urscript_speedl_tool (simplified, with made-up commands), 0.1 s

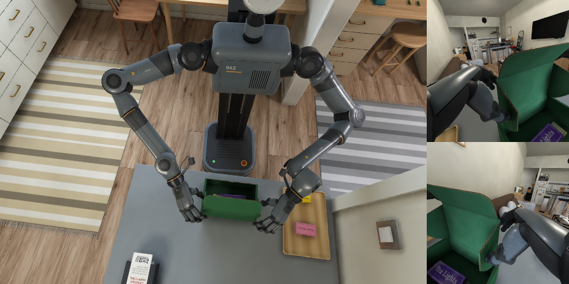R -34 887 126, 59 79 -20, 3 -27 -96, 66, tips 17 5 124, 27 88 125, 6 88 125, -16 88 121. L 185 886 96, -62 79 -6, 27 28 92, 65, tips 17 -5 124, 27 -87 125, 6 -88 125, -16 -87 121. Base. Camera 1073, 1 91 41, 100 -1 0

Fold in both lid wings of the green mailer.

right: speedl(in_tool([0.021, 0.012, 0.025, 0.45, 0.28, -0.42]), a=5)
right: rq_move(83)
right: set_thumb([0.000, 0.000, 0.000])
right: set_index([0.000, 0.000, 0.000])
right: set_middle([0.000, 0.000, 0.000])
right: set_ring([0.000, 0.000, 0.000])
left: speedl(in_tool([0.012, -0.005, 0.024, -0.48, 0.25, 0.36]), a=5)
left: rq_move(83)
left: set_thumb([-0.004, -0.009, -0.012])
left: set_index([0.000, 0.000, 0.000])
left: set_middle([0.000, 0.000, 0.000])
left: set_ring([0.000, 0.000, 0.000])
set_base([0.000, 0.000, 0.00])
